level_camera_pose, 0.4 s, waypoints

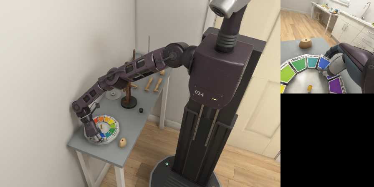R -206 1006 723, 37 93 7, 24 -3 -97, 37, tips 13 12 105, 20 62 105, 5 61 105, -8 36 48, -18 35 43. Base. Camera 1042, 0 69 72, 100 0 0
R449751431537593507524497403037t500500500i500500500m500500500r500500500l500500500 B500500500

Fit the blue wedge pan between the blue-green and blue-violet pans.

R449754431537592507524498403022t502519497i499490498m499490497r500499501
